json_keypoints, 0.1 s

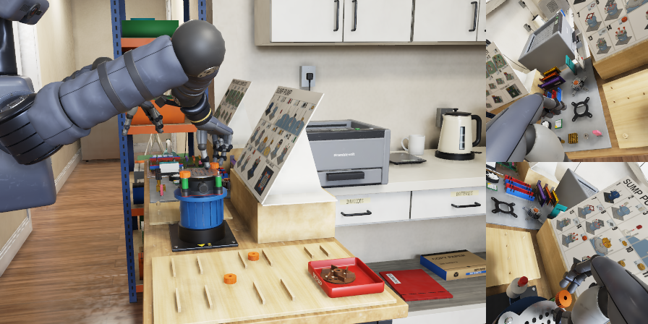R 526 -56 193, 4 1 -100, 91 42 4, 30, tips 15 24 124, 24 70 126, 6 69 125, -10 41 64, -22 39 58. L 471 304 240, 0 0 -100, -100 0 0, 96, tips 15 12 123, 21 -106 124, 4 -106 125, -13 -107 122, -28 -104 102. Base. Camera -62 -1149 446, 52 83 -20, 85 -53 -1
{"right": {"points": [521.3, -56.8, 312.7, 503.2, -66.1, 191.8, 548.5, -45.0, 193.8], "thumb": [14.9, 24.3, 124.2], "index": [24.1, 69.8, 125.8], "middle": [5.8, 68.9, 124.9], "ring": [-9.6, 41.1, 64.0], "little": [-21.6, 39.4, 57.6]}, "left": {"points": [471.6, 304.1, 360.0, 413.5, 304.1, 240.1, 529.5, 304.1, 240.0], "thumb": [15.1, 12.0, 123.1], "index": [21.1, -105.7, 124.2], "middle": [4.0, -106.2, 125.3], "ring": [-12.5, -106.9, 121.5], "little": [-28.1, -104.4, 102.2]}, "base": [0.0, 0.0, 0.000]}

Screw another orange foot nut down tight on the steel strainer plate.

{"right": {"points": [523.7, -59.1, 312.0, 509.2, -73.0, 191.0, 546.0, -38.8, 193.1], "thumb": [15.3, 23.9, 124.3], "index": [24.1, 69.7, 125.9], "middle": [5.8, 69.0, 124.8], "ring": [-9.6, 41.1, 65.1], "little": [-21.5, 39.4, 58.8]}, "left": {"points": [471.6, 304.9, 359.9, 413.5, 304.9, 240.0, 529.5, 304.9, 239.9]}, "base": [0.0, 0.2, 0.000]}
